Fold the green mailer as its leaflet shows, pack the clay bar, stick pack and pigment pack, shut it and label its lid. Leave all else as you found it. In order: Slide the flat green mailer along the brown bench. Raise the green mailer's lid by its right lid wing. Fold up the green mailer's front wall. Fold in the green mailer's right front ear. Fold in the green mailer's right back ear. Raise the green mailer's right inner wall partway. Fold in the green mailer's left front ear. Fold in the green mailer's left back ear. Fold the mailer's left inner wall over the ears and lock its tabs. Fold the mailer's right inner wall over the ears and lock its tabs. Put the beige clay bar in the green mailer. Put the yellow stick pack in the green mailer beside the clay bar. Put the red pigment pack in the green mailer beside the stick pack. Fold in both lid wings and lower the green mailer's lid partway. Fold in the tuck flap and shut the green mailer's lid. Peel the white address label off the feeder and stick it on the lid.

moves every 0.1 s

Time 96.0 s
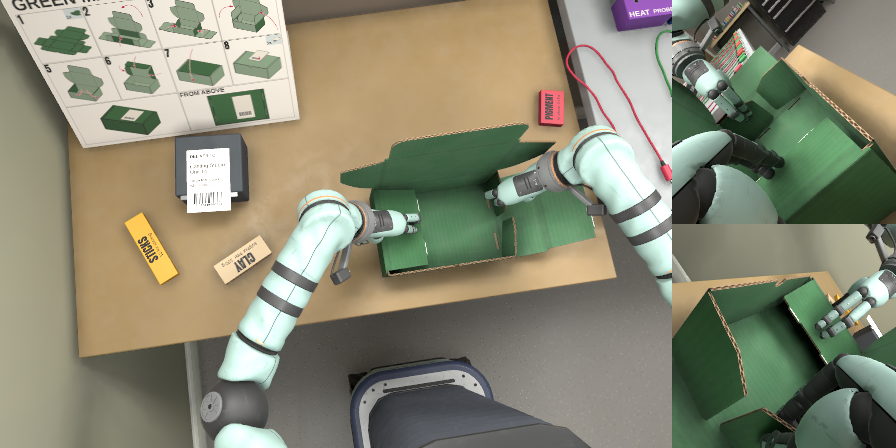C579 R573734307497600509404500473000t511533604i514543605m503543605e634693251 L522731291503600501403503474081t513511603i518411604m503410605e466692222

Lm500499500
hold
L501499501499501501500t500493502i500505501m500506500
L502498505499503503500
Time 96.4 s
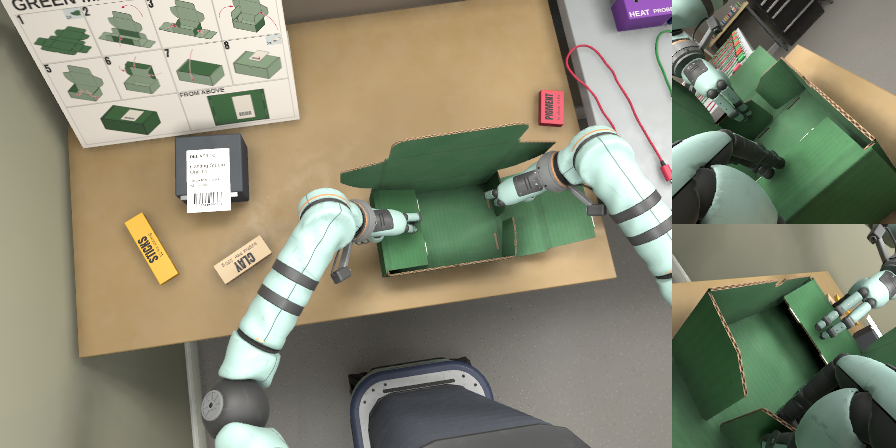C579 R573734307497600509404500473000t511533604i514543605m503543606e634693251 L522731291502600500403502476081t513508604i518413605m503412605e466692222

L504498506500503503500i500505501
R500500500 L504500503i500506500m500506500
L503501501t500497500i500505500m500506501
L503501500t500498500i500505500m500506501
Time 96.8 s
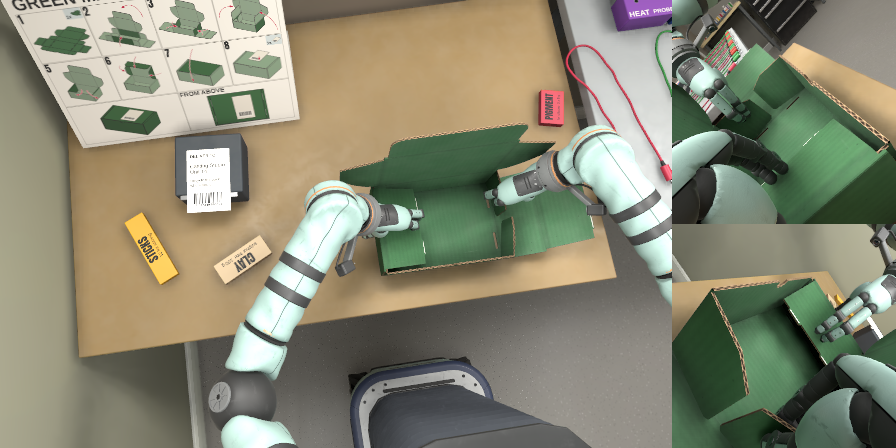C579 R573734307497600509404500473000t511533604i514543605m503543606e634693251 L524731293500600500403500478070t513502606i518420605m503419605e469690225

L503502500i500505500m500506500
L503503500t500499499i500505500m500505500
L503504499t500498499i500505500m500505500
L503504499t500497500i500505500m500505501
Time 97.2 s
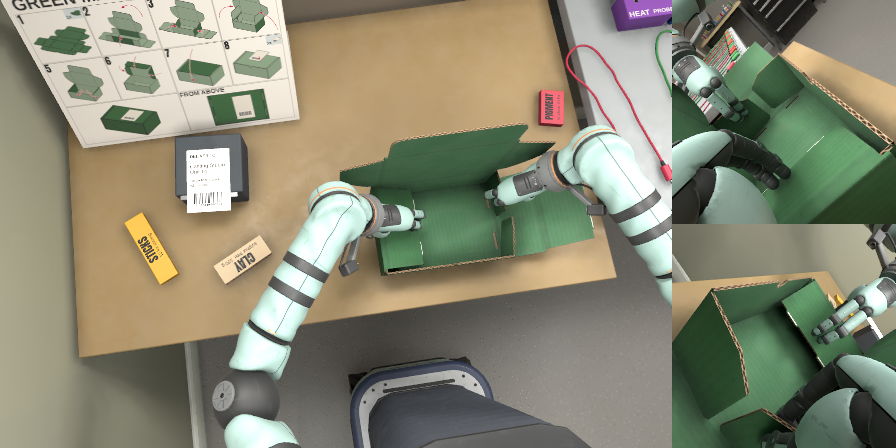C579 R573734307497600509404500473000t511533604i514543605m503543606e634693251 L525733293500600500403500477062t513500604i518426605m503425605e470691225

L502506499t500496500i500505500m500505500
L500507499t500495500i500505500m500499500
L498507499i500505500m500498500
L496507499t500496500i500499500
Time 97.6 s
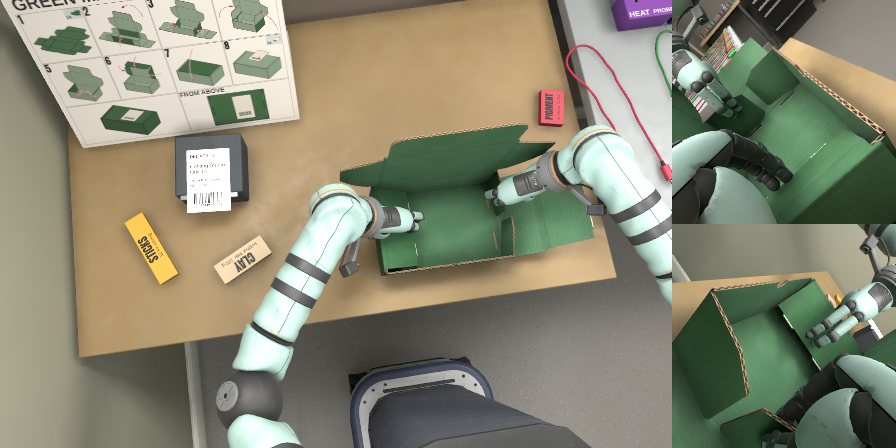C579 R573734307497600509404500473000t511533604i514543605m503543606e634693251 L525736293500600500403500477055t513495605i518431605m503425605e471692225

L496506499t500495500i500499500
L496505499t500495500
L497504499t500495500
L497503498t500496500
